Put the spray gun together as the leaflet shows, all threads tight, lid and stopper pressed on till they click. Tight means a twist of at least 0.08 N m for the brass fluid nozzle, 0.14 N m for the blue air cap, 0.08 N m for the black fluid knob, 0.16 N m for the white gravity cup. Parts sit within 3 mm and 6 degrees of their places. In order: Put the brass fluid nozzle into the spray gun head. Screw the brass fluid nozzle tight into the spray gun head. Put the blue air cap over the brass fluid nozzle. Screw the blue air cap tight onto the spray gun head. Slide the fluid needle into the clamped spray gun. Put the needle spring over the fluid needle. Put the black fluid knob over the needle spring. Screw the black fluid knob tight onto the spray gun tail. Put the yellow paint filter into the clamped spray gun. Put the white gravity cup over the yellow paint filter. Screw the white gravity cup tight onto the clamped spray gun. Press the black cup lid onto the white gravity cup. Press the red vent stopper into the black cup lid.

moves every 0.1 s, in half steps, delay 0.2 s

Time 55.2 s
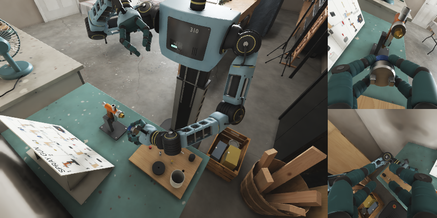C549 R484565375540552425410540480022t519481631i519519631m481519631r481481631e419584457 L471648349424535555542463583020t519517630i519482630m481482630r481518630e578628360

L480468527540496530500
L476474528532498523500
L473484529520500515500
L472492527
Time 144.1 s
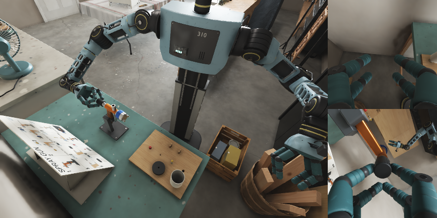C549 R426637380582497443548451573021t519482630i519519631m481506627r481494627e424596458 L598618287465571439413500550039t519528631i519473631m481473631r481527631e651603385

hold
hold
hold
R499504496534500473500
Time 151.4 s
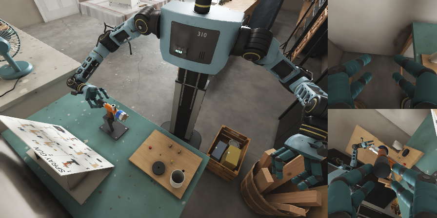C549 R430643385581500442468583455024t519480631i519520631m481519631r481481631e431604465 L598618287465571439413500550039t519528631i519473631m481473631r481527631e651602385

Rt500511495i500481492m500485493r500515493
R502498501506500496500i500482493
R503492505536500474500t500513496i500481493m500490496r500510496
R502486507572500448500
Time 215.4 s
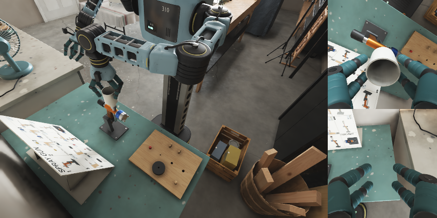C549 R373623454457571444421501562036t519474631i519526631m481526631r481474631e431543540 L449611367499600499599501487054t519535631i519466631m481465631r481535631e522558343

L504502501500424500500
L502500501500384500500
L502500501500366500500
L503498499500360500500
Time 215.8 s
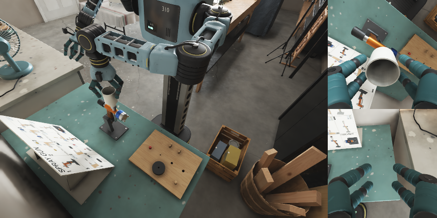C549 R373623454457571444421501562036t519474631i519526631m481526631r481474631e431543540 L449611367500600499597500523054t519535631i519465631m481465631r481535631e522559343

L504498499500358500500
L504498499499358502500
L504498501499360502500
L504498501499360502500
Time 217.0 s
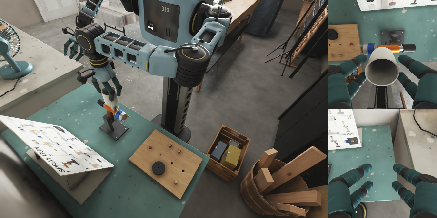C549 R373623454457571444421501562036t519474631i519526631m481526631r481474631e431543540 L449610367500600500406500533054t519535631i519465631m481465631r481535631e522561343

L504500499500358500500
L503500499500358500500
L502498501500360500500
L502498501500360500500
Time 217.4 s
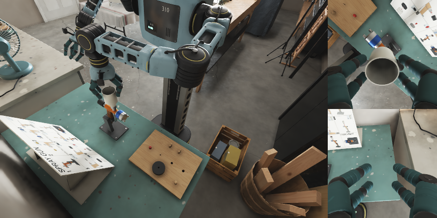C549 R373623454457571444421501562036t519474631i519526631m481526631r481474631e431543540 L449610367500600500409500460054t519535631i519465631m481465631r481535631e522562343

L504498501500360500500
L504500501500388500500
L504500501500434500500
hold
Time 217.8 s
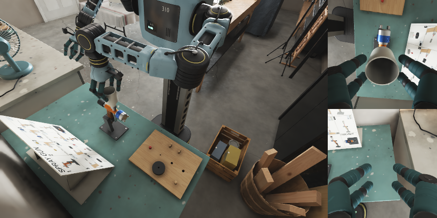C549 R373623454457571444421501562036t519474631i519526631m481526631r481474631e431543540 L449610367500600500470500405054t519535631i519465631m481465631r481535631e522563343

hold
hold
hold
hold
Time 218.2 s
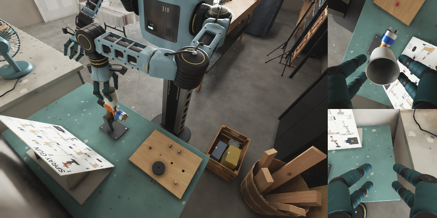C549 R373623454457571444421501562036t519474631i519526631m481526631r481474631e431543540 L449610367500600500488500401054t519535631i519465631m481465631r481535631e522563343

hold
L504498499
hold
hold
L504500499
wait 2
Lt500493500i500507501m500507500r500493500
L504498501t500488500i500512501m500512500r500488500
Lt500488500i500512500m500512500r500488500
Lt500488500r500488500
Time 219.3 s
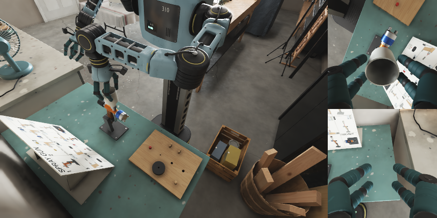C549 R373623454457571444421501562036t519474631i519526631m481526631r481474631e431543540 L449610367500600500488500401044t519530631i519470631m481470631r481531631e522563343

Lt500498499i500505499m500505499r500495499
Lt500495498i500510497m500510497r500491497
Lt500492496i500516495m500516495r500487495
Li500515496m500515496r500486496
L504498499500510500500t500492498i500513497m500513497
L504498499500552500500
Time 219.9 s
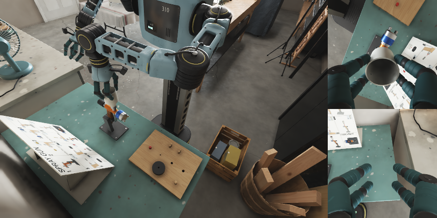C549 R373623454457571444421501562036t519474631i519526631m481526631r481474631e431543540 L449610367500600500488500401038t519527631i519473631m481473631r481528631e522563343

L504498499500596500500
L504498499500628500500
L504498499500638500500
L504498501500640500500
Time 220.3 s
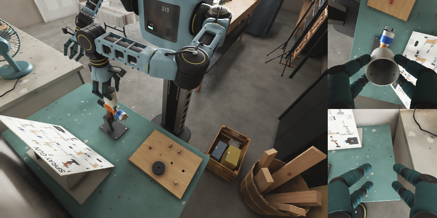C549 R373623454457571444421501562036t519474631i519526631m481526631r481474631e431543540 L449610367500600500454500411038t519527631i519473631m481473631r481528631e522563343

L504498501500642500500
L504498501500642500500
L504498501499642502500
L504498501499642502500
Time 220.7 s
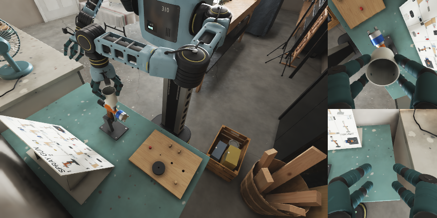C549 R373623454457571444421501562036t519474631i519526631m481526631r481474631e431543540 L449611367501600500403501477038t519527631i519473631m481473631r481528631e522562343

L504498501500642500500
L504498501500642500500
L504498501500642500500
L504498501502642501500
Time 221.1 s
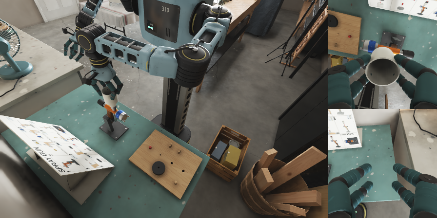C549 R373623454457571444421501562036t519474631i519526631m481526631r481474631e431543540 L449611367501600500419501559038t519527631i519473631m481473631r481528631e522561343

L504498501500640500500
L504498501500640500500
L504498501499642502500
L504498501502642501500
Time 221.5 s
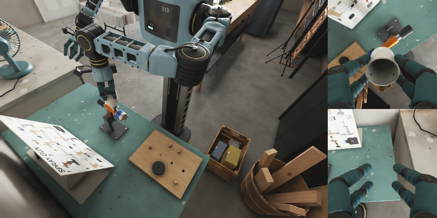C549 R373623454457571444421501562036t519474631i519526631m481526631r481474631e431543540 L449611367501600500502500600038t519527631i519473631m481473631r481528631e522560343

L504498499502642501500
L504498501500642500500
L504498501500642500500
L504498501500642500500
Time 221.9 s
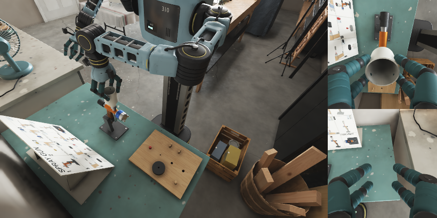C549 R373623454457571444421501562036t519474631i519526631m481526631r481474631e431543540 L449611367500600500570500571038t519527631i519473631m481473631r481528631e522559343

L504498499500630500500
L504498499500588500500
L504498501500544500500
hold
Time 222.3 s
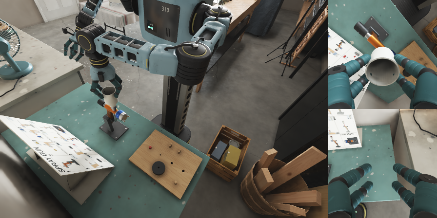C549 R373623454457571444421501562036t519474631i519526631m481526631r481474631e431543540 L449611367500600500600500492038t519527631i519473631m481473631r481528631e522559343

hold
hold
Lt499495499i501510498m501509498r501491498
Lt500498500i500503500m500503500r500497500
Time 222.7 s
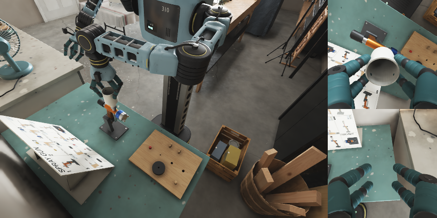C549 R373623454457571444421501562036t519474631i519526631m481526631r481474631e431543540 L449611367500600500599500486040t519528631i519472632m481472631r481529631e522559343

Lt500501500i500499500m500499500r500501500
L504498499t500503500i500497500m500497500r500503500
Lt500505500i500494500m500494500r500505500
Lt500507500i500493500m500493500r500507500
Lt499506500i500494499r500505499
Lt499503500i500497499m500497499r500502499
L504500501500490500500r500501500
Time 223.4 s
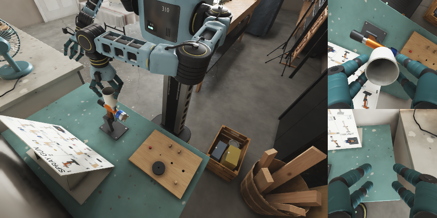C549 R373623454457571444421501562036t519474631i519526631m481526631r481474631e431543540 L449611367500600500599500486051t519534631i519466632m481466631r481534631e522559343

L504500501500448500500i500501500m500501500
L504498501500402500500
L502498501500372500500r500499500
L502498501500362500500r500499500
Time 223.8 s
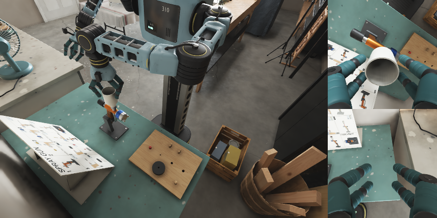C549 R373623454457571444421501562036t519474631i519526631m481526631r481474631e431543540 L449611367500600500600500503055t518535631i519464631m481465631r481536631e522559343

L504500499500360500500
L504500499500358500500
L504498499499358502500
L504498501499358502500
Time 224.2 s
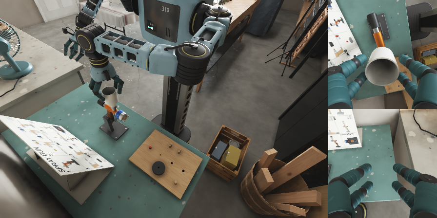C549 R373623454457571444421501562036t519474631i519526631m481526631r481474631e431543540 L449611367501600500556500583054t518535631i519465631m481465631r481535631e522560343

L504498501500358500500
L504500501500358500500
L502500501500360500500
L503500499500360500500
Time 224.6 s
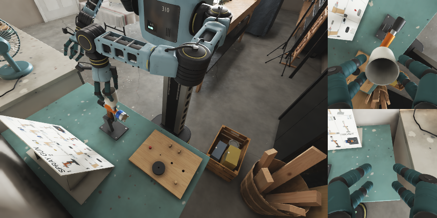C549 R373623454457571444421501562036t519474631i519526631m481526631r481474631e431543540 L450611367500600500474500596054t518535631i519465631m481465631r481535631e522560343

L503498499500360500500
L504498499500358500500
L504498501500358500500
L504500501500358500500
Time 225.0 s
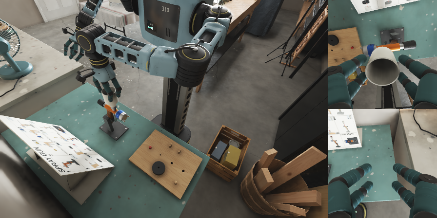C549 R373623454457571444421501562036t519474631i519526631m481526631r481474631e431543540 L449611367500600500415500553054t518535631i519465631m481465631r481535631e522561343

L504500501500358500500
L504500501500358500500
L504498501500360500500
L502498501501360498500
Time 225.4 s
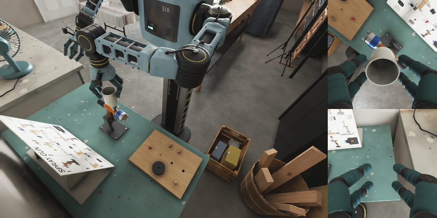C549 R373623454457571444421501562036t519474631i519526631m481526631r481474631e431543540 L449611367500600500405500470054t518535631i519465631m481465631r481535631e522562343

L502498501501358498500
L503500499500368500500
L504500499500410500500
hold
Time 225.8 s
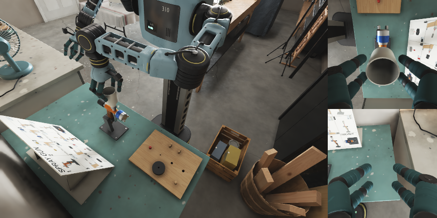C549 R373623454457571444421501562036t519474631i519526631m481526631r481474631e431543540 L449611367500600500470500405054t518535631i519465631m481465631r481535631e522563343

hold
hold
hold
Lt500493500i500507500m500507500r500493500
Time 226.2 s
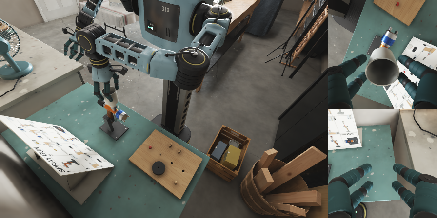C549 R373623454457571444421501562036t519474631i519526631m481526631r481474631e431543540 L450611367500600500488500401054t518535631i519465631m481465631r481535631e522564343

Lt500488500i500512500m500512500r500488500
Lt500488500i500512500m500512500r500488500
Lt500488500i500512500m500505500
Lt500498499i500504499m500505498r500495499
Lt500496498i500509497m500511497r500490497
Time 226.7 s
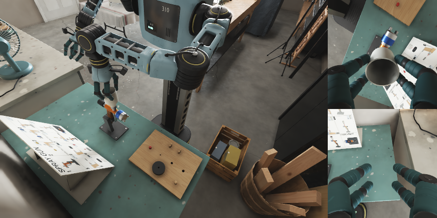C549 R373623454457571444421501562036t519474631i519526631m481526631r481474631e431543540 L449611367500600500488500401039t519527632i519472632m481471632r481529632e522564343

Lt500493497i500514496m500517495r500486496
Lt500494498i500511497m500513497r500488497
L502498501500510500500
L502498501500552500500t500494499i500511497r500488497
L502498501500596500500m500513497r500487497
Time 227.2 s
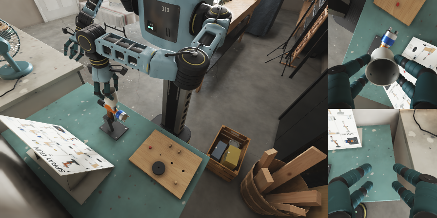C549 R373623454457571444421501562036t519474631i519526631m481526631r481474631e431543540 L449611367500600500487500401038t519527631i519473631m481472631r481529631e522564343

L504498501499628502500t500493499i500512497
L504498501499638502500m500514497r500486497
L504498501499642502500
L504498501500642500500r500486496
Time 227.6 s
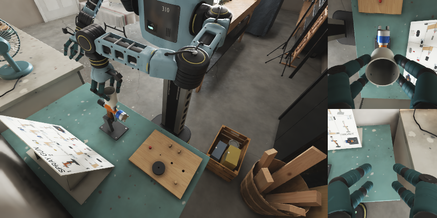C549 R373623454457571444421501562036t519474631i519526631m481526631r481474631e431543540 L449611367500600500421500438038t519527631i519473631m481472631r481529631e522563343

L504498501500642500500
L504498501500642500500
L504498501500642500500
L504498501500642500500
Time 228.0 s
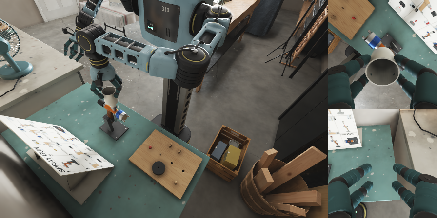C549 R373623454457571444421501562036t519474631i519526631m481526631r481474631e431543540 L449611367500600500400500509038t519527631i519473631m481472631r481528631e522562343

L504498501500640500500
L504498501501640503500
L504498501501642503500
L504498501500642500500
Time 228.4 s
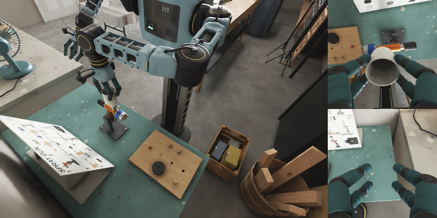C549 R373623454457571444421501562036t519474631i519526631m481526631r481474631e431543540 L449611367501600500441500581038t519527631i519473631m481472631r481528631e522561343

L504498501500642500500
L504498501500642500500
L504498501500642500500
L504498499500642500500
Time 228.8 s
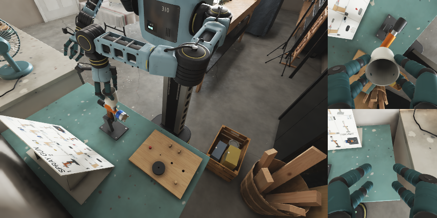C549 R373623454457571444421501562036t519474631i519526631m481526631r481474631e431543540 L449611367500600500524500597038t519527631i519473631m481472631r481528631e522560343

L504498499500642500500
L504498499500640500500
L504498499500640500500
L504498499500630500500
